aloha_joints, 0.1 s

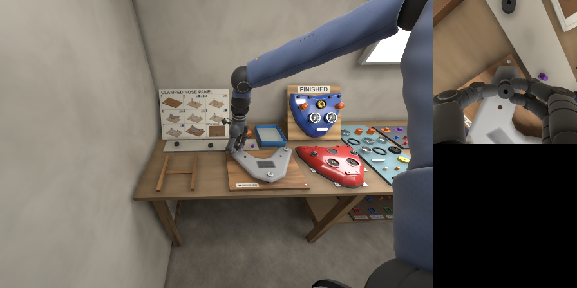R joints 126 33 -135 114 -58 17 -151, 710 -217 74, 0 0 -100, 70 -71 0, 19, tips 0 -22 158, 15 19 159, -15 19 160. Torso joints 623. Base. Camera 140 -20 599, 76 -13 -64, -17 -99 0
[2.192, 0.584, -2.351, 1.990, -1.004, 0.305, -2.630, 0.12, 0.000, -0.022, 0.158, 0.015, 0.019, 0.159, -0.015, 0.019, 0.160, 0.623, 0.000, 0.000, 0.000]

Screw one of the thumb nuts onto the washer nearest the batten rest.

[2.164, 0.602, -2.312, 1.984, -1.040, 0.293, -2.516, 0.03, 0.000, -0.015, 0.155, 0.015, 0.014, 0.158, -0.015, 0.013, 0.157, 0.624, 0.000, 0.000, 0.000]
